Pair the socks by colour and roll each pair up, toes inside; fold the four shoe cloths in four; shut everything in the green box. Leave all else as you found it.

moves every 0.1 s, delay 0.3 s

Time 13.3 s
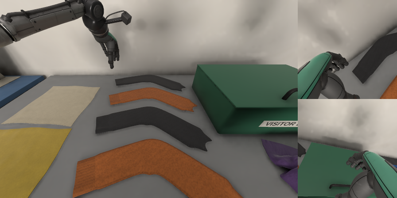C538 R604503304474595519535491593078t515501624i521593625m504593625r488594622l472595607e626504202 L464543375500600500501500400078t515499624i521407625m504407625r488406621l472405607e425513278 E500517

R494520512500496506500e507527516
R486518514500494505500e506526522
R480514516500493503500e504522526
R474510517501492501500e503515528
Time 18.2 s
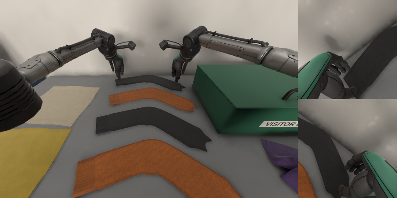C538 R537565379500600500498500600037t516523623i521573625m504576625r488577622l472579609e581520281 L465567389500600500501500400043t515481624i521424625m504423625r488423621l472421609e440525284 E500517

R500500499 L500500500
R500503499 L500502500
R500506500 L500505500
R500508500 L500506500
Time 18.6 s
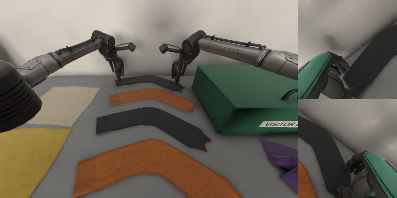C537 R537566379500600500498500600044t515518624i521576625m504576626r488577622l472579609e581521281 L465567389500600500501500400044t515482624i521424625m504423625r488423621l472421609e440525284 E500517

R500509500 L500507500
R500509499 L500507499
R500507499 L500506499
R500504500 L500503500
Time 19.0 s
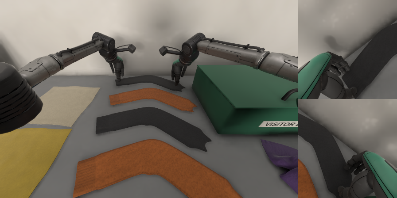C538 R537569379500600500498500600044t515518624i521576626m504576626r488577622l472579609e582522281 L465569389500600500501500400044t515482624i521424625m504423625r488423621l472421609e440526284 E500517

hold
hold
hold
hold
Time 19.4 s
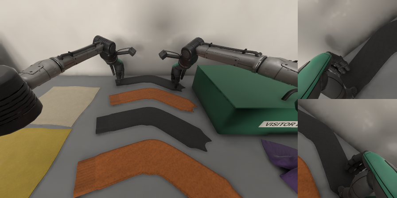C538 R537571379500600500498500600044t515518624i521576626m504576626r488577622l472579609e582523281 L465571389500600500502500400044t515482624i521424625m504423625r488423621l472421609e439527284 E500517

hold
R500499499 L500499499
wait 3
R500500500 L500500500
R500502500 L500501500
hold
L500501499
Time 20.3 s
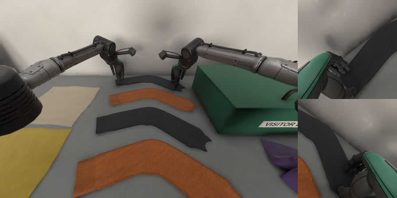C538 R537571379500600500498500600044t515518624i521576626m504576626r488577622l472579609e582523281 L465571389500600500502500400044t515482624i521424625m504423625r488423621l472421609e439527284 E500517

L500500499
hold
hold
R500501499 L500501500
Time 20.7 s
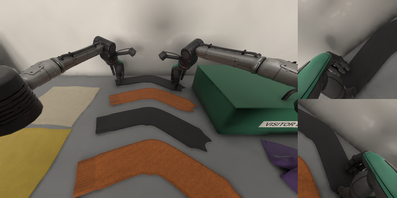C538 R537572379500600500498500600044t515518624i521576626m504576626r488577622l472579609e582523281 L465572389500600500502500400044t515482624i521424625m504423625r488423621l472421609e439527284 E500517

R500502499 L500502500
hold
R500500500
hold
hold
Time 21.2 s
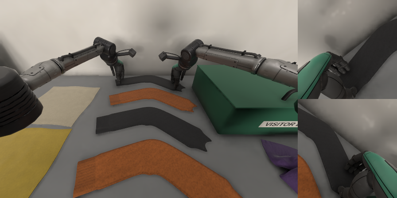C538 R537573379500600500498500600044t515518624i521576626m504576626r488577622l472579609e582524281 L465572389500600500502500400044t515482624i521424625m504423625r488423621l472421609e439528284 E500517

R500501500 L500501499
R500502500 L500502499
L500502500
R500500499
hold
Rm500500499
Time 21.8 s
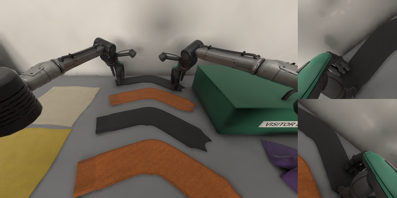C538 R537573379500600500498500600044t515518624i521576626m504576626r488577622l472579609e582524281 L465573389500600500502500400044t515482624i521424625m504423625r488423621l472421609e438528284 E500517

hold
R500501500 L500501500
L500502499
R500501500 L500503499
R500502500m500500501 L500503500
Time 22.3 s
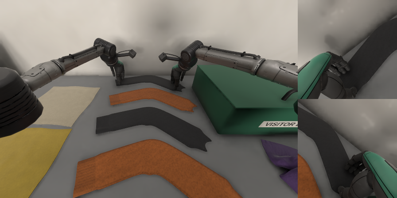C538 R537574379500600500498500600044t515518624i521576626m504576625r488577622l472579609e582524281 L465573389500600500502500400044t515482624i521424625m504423625r488423621l472421609e439528284 E500517

hold
hold
hold
hold
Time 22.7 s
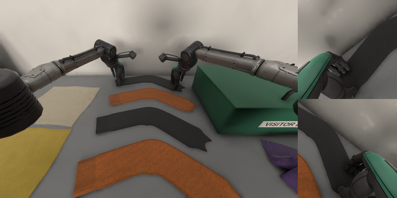C537 R537574379500600500498500600044t515517624i521576625m504576625r488577622l472579609e582524281 L465575389500600500502500400044t515482624i521424625m504423625r488423621l472421609e439529284 E500517

R500502499m499501500 L500501500
hold
Lm499501500
R500502500
Ri501500500 Li500500501
hold
Rm500500501
L500502501
Rt501500500 Lm501500500
Rt501505500i500498500m500499500r500495500l500495500 L500503500t500497500i500504500m501501500r499505500l500505500
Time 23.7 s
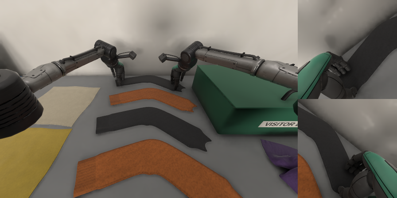C537 R537574379500600500498500600044t515518624i521576625m504576625r488577622l472579609e582524281 L465575389500600500502500400043t515482624i521424626m503424625r488423621l472421609e438529284 E500517

Rt501515497i499492499m500496499r500494500l500494500 Lt501489498i500507498m500503499r499508500l500508500
Rt502525494i499487498m500493498 Lt501481497i500511498m500505499r500507500
Rt501522494i499487497m500492498r500496500l500496500 Lt501484497i500510498m500505499r500505500l501505500
Rt501515496i500490498m500493499r500495500l500495500 Lt501483495i500511498m500507499r500503500
